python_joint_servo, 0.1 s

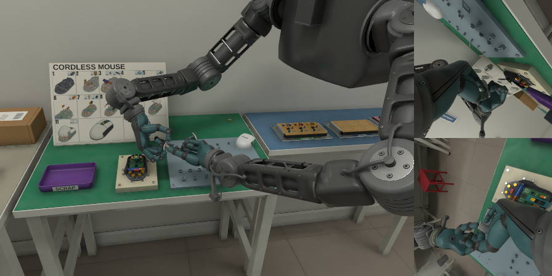R joints 31 21 -29 76 78 -101 54, 456 -90 118, -76 62 -18, 38 20 -90, 17, tips 17 25 106, 17 70 108, 6 43 74, -10 41 66. L joints 51 37 -98 100 45 15 -103, 455 -75 118, 76 -64 8, 59 74 33, 0, tips 15 -39 124, 16 -55 125, 6 -44 71, -10 -40 63. Torso joints 424. Base. Camera 710 618 587, -40 -77 -50, -90 44 5
right.servo_j([0.539, 0.370, -0.507, 1.322, 1.362, -1.771, 0.935])
right.gripper.move(0.017)
right.move_thumb(0.017, 0.025, 0.106)
right.move_index(0.017, 0.070, 0.108)
right.move_middle(0.006, 0.043, 0.074)
right.move_ring(-0.010, 0.041, 0.066)
left.servo_j([0.886, 0.647, -1.713, 1.743, 0.785, 0.269, -1.796])
left.gripper.move(0.000)
left.move_thumb(0.015, -0.039, 0.124)
left.move_index(0.016, -0.055, 0.125)
left.move_middle(0.006, -0.044, 0.071)
left.move_ring(-0.010, -0.040, 0.063)
torso.move(0.424)
base.move(0.000, 0.000, 0.000)

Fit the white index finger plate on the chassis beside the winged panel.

right.servo_j([0.539, 0.370, -0.507, 1.323, 1.361, -1.771, 0.936])
right.gripper.move(0.016)
right.move_thumb(0.017, 0.027, 0.106)
right.move_index(0.017, 0.067, 0.108)
right.move_middle(0.006, 0.043, 0.073)
left.move_thumb(0.015, -0.041, 0.124)
left.move_index(0.016, -0.052, 0.125)
